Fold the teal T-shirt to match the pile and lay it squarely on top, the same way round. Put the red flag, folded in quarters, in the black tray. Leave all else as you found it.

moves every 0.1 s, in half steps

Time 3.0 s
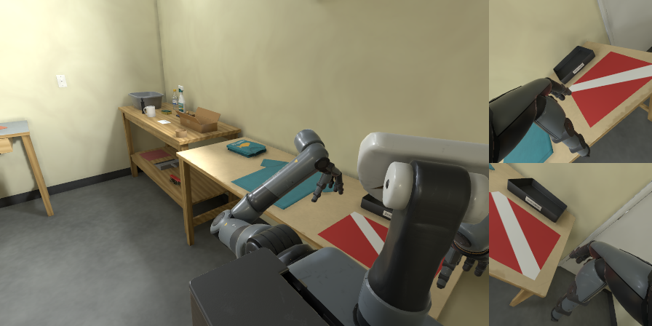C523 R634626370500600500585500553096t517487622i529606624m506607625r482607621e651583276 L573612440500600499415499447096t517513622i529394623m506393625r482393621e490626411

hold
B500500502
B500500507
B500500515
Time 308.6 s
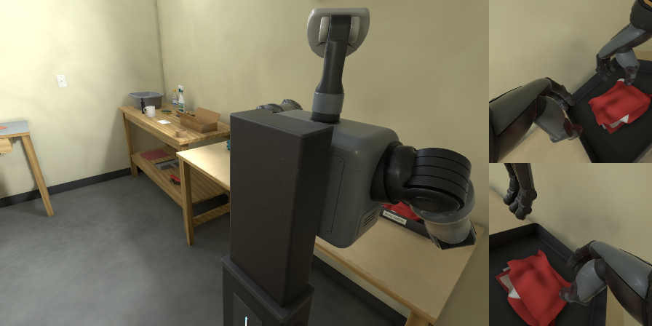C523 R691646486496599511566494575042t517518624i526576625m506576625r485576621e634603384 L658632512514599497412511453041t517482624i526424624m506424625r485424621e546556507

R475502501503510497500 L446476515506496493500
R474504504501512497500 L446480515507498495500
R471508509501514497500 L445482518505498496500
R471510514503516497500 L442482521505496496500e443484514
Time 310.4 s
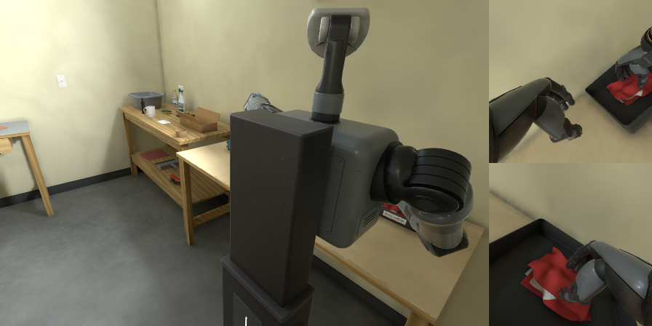C523 R680655490503599514580490559042t517518624i526576625m506576625r485576621e629608384 L630623521523597508416524451041t517482624i526424624m506424625r485424621e514551513

hold
hold
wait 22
R500504500
R500508500
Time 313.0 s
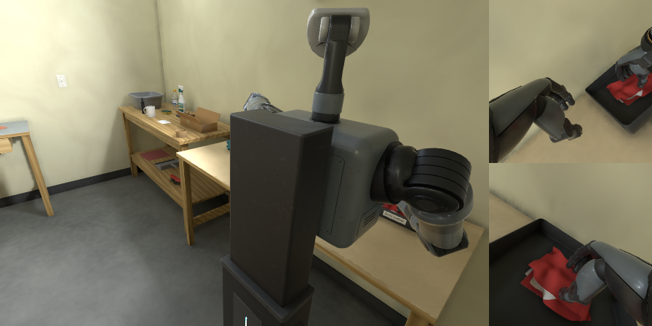C523 R680655490503599514580490559042t517518624i526576625m506576625r485576621e629608384 L630623521523597508416524451041t517482624i526424624m506424625r485424621e514551513

R500510500
R500510500
R500510500
R499508498
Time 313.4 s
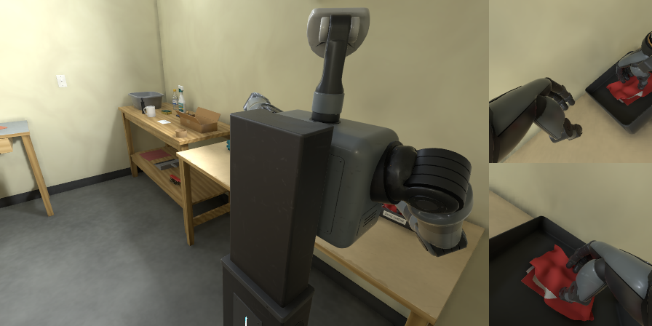C523 R680657490503599514580490559042t517518624i526576625m506576625r485576621e629608384 L630623521523597508416524451041t517482624i526424624m506424625r485424621e514551513

R499504498
R500502500
hold
hold
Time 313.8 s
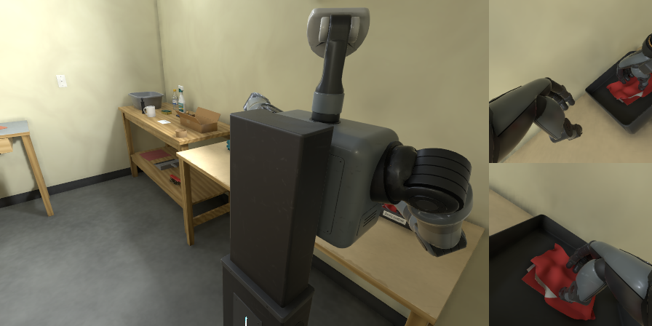C523 R680658490503599514580490559042t517518624i526576625m506576625r485576621e629608384 L630623521523597508416524451041t517482624i526424624m506424625r485424621e514551513

hold
hold
R500502500
hold
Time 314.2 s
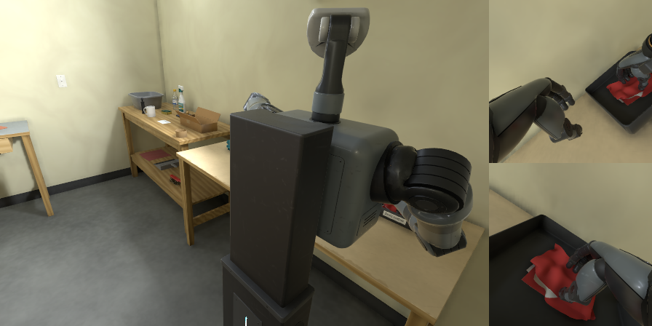C523 R680658490503599514580490559042t517518624i526576625m506576625r485576621e629608384 L630623521523597508416524451041t517482624i526424624m506424625r485424621e514551513

R500502500
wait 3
R500502500
R500504500
Rt500500499
hold
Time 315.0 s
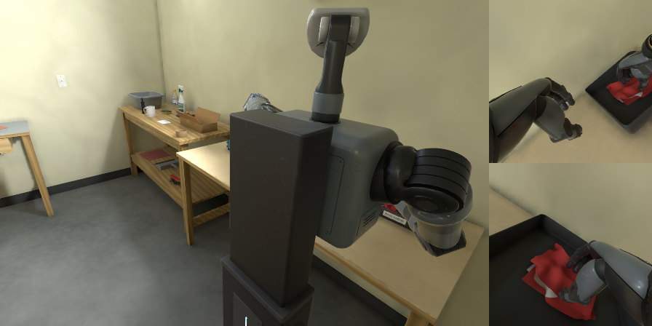C523 R680659490503599514580490559042t517518623i526576625m506576625r485576621e629608384 L630623521523597508416524451041t517482624i526424624m506424625r485424621e514551513

hold
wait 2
Rt500500501
hold
R500504500
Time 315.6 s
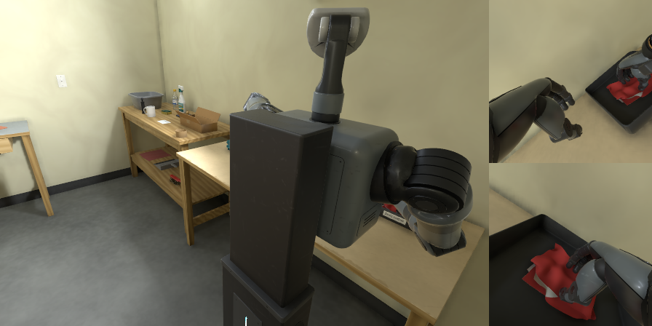C523 R680659490503599514580490559042t517518624i526576625m506576625r485576621e629608384 L630623521523597508416524451041t517482624i526424624m506424625r485424621e514551513

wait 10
Rt500499500
hold
hold
hold
hold
hold
Ri501505500m500505500r500505500
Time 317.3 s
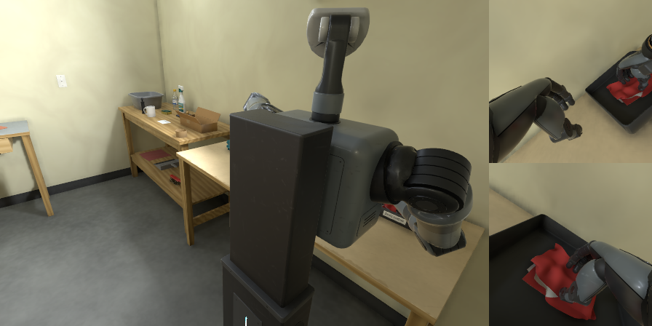C523 R680659490503599514580490559042t517518623i526576625m506576625r485576621e628608384 L630623521523597508416524451041t517482624i526424624m506424625r485424621e514551513

Ri501515500m500514501r499515501
Ri501515500m500515502r499515500
Ri501515499m500515501r499515499
Ri501514498m500515499r499515498
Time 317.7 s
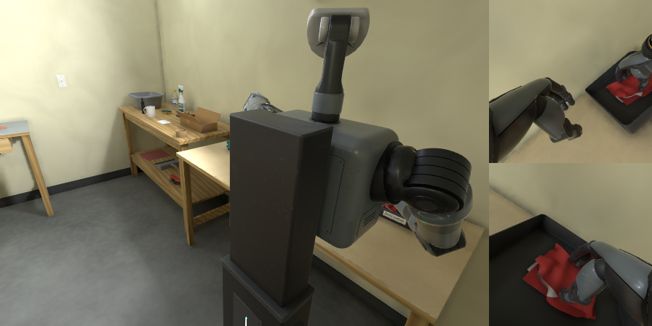C523 R680659490503599514580490559059t517518623i528593624m506594626r483594621e628608384 L630623521523597508416524451041t517482624i526424624m506424625r485424621e514551513

Ri501512498m500516498r499515497
Ri501508499m500516498r499513497
Ri501506499m500514497r499509498
Ri500505499m500511497r499506499
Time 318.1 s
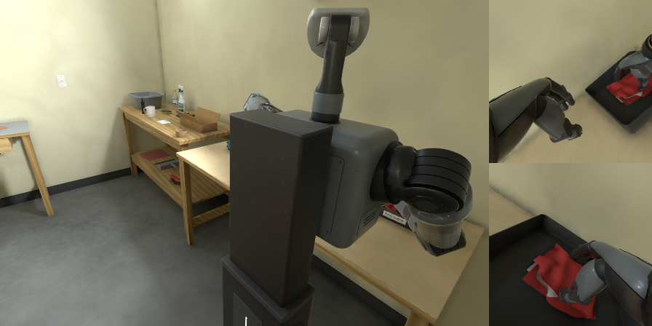C523 R680659490503599514580490559074t517518623i529604623m506611624r482609618e628608384 L630623521523597508416524451041t517482624i526424624m506424625r485424621e514551513

Ri501505499m500509498r500505500
Ri500505499r500504499
Ri500504499r500505499
Ri501505498r500505499
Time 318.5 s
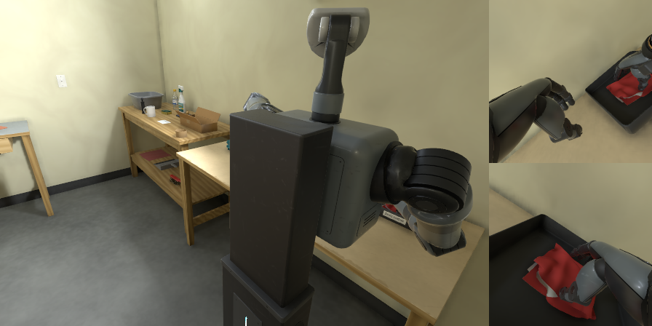C523 R680659490503599514580490559081t517518623i530611621m506620622r481615617e628608384 L630623521523597508416524451041t517482624i526424624m506424625r485424621e514551513

Ri501505497
Ri500504498r500501500
hold
Ri500500501
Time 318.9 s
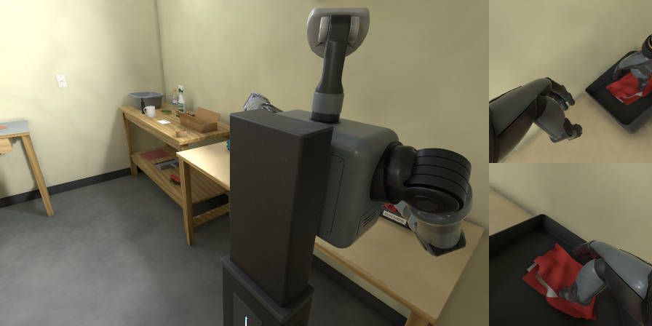C523 R680659490503599514580490559083t517518623i530616619m506620622r481618617e628608384 L630623521523597508416524451041t517482624i526424624m506424625r485424621e514551513

Ri500501500
hold
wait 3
Ri500499500
hold
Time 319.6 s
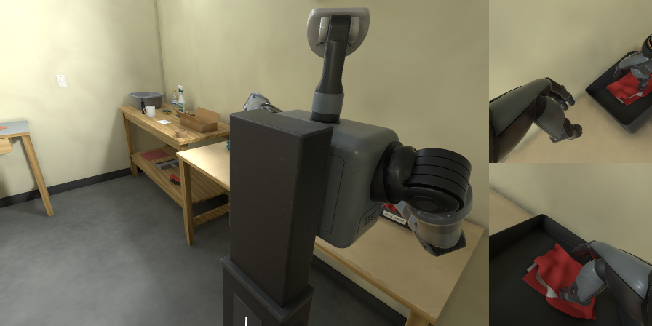C523 R680659490503599514580490559084t517518623i530616619m506620622r481618617e628608384 L630623521523597508416524451041t517482624i526424624m506424625r485424621e514551513

hold
hold
hold
hold
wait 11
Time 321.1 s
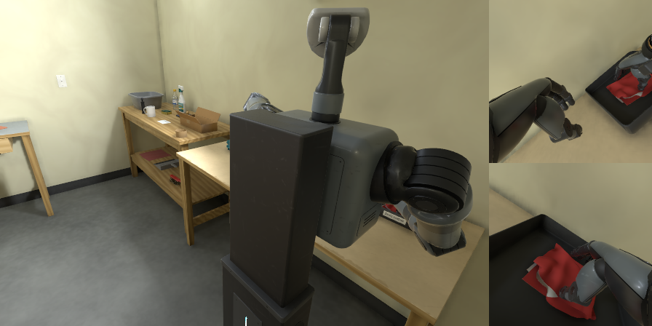C523 R680659490503599514580490559081t517518623i530612621m506620622r481618617e628608384 L630623521523597508416524451041t517482624i526424624m506424625r485424621e514551513

R501494497
R501480497
R500464500
R500454500
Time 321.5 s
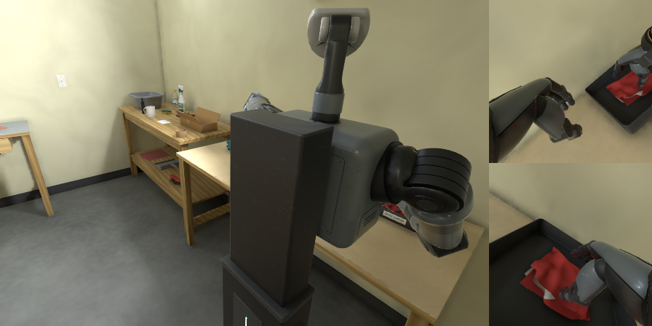C523 R680653490503599514580490559082t517517624i530612621m506620622r481618617e629608383 L631623521523597508416524451041t517482624i526424624m506424625r485424621e514551513

R500450500
R500452500
R500458500
R500466500
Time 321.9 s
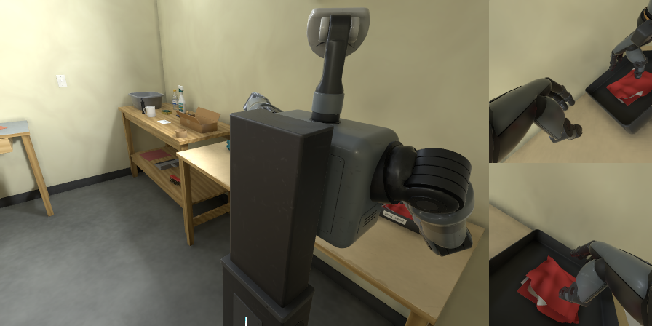C523 R680644490503599514580489559082t517517624i530612621m506620622r481618617e631607383 L630623521523597508416524451041t517482624i526424624m506424625r485424621e514551513

R500476500
R500482500
hold
hold
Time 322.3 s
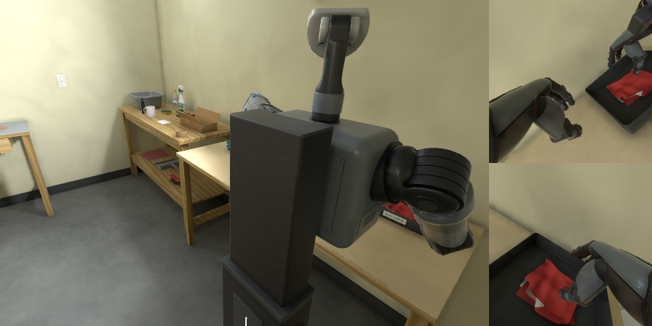C523 R680641490503599514580490559082t517517624i530612621m506620622r481618617e632606383 L630623521523597508416524451041t517482624i526424624m506424625r485424621e514551513

hold
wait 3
R500506500e503504497 L500506500e500510500
R500522500e503520497 L500522500e500524500
R500536500e502536499 L500536500e500536500
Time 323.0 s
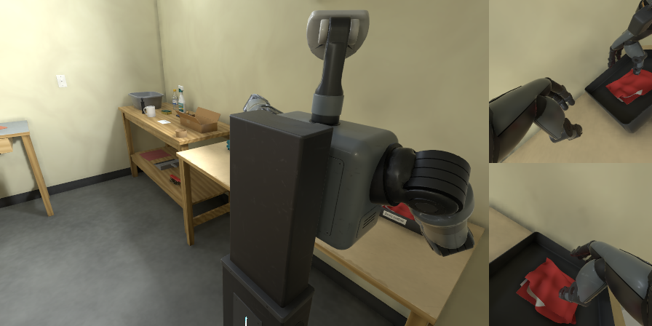C523 R680642490503599514580489559082t517517624i530612621m506620622r481618617e632608383 L630624521523597508417524450041t517482624i526424624m506424625r485424621e514554513

R500542500e500544500 L502542499e500542500
R500536500e502538499 L502536499e500538500
R500522500e502524499 L500522500
hold
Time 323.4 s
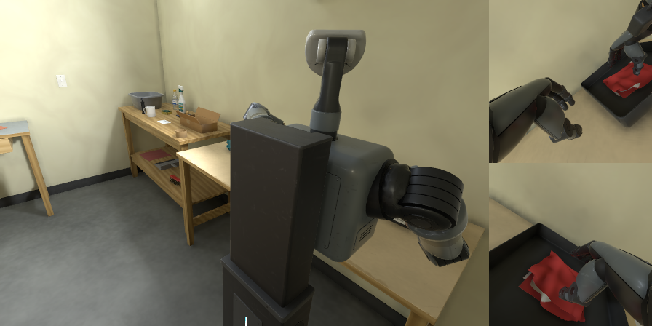C523 R680651490503599514580490559083t517517624i530612621m506620622r481618617e632616383 L631633521523597508416524450041t517482624i526424624m506424625r485424621e514562513

hold
hold
hold
hold
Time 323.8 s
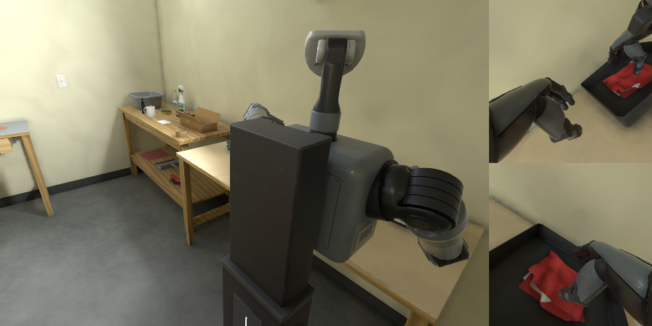C523 R680650490503599514580490559083t517517624i530612621m506620622r481618617e632615383 L631633521523597508416524451041t517482624i526424624m506424625r485424621e514562513

hold
hold
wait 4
R498500507t500508500i499491504m500483503r501485504 L494496500t500504500i500497500m500497500r500497500
R498500516498502501500i498485504m500477503r502479504 L486492501t500509500i501491500m500491500r499491500
